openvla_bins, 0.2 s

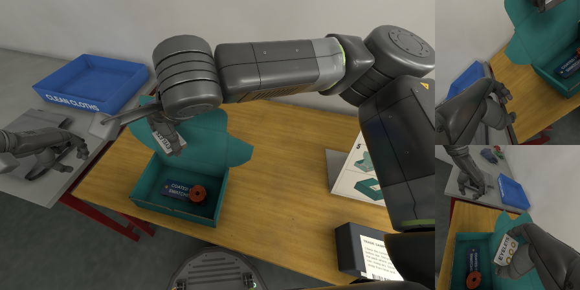R -111 -11 404, 0 61 79, -63 -62 48, 71, tips 16 8 125, 23 95 127, 6 93 125, -10 42 56, -22 41 51. L -374 43 469, -1 61 79, -35 74 -57, 26, tips 15 -26 124, 24 -67 125, 6 -67 125, -10 -40 66, -22 -39 60. Base. Head -5 49. Camera 570, 1 -61 -79

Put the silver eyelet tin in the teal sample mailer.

114 153 153 128 121 119 148 128 128 128 128 128 128 128 128 128 128 128 128 128 128 128 128 128 128 128 128 128 68 128 128 128 128 128 128 128 128 128 128 128 128 128 128 128 128 128 128 128 128
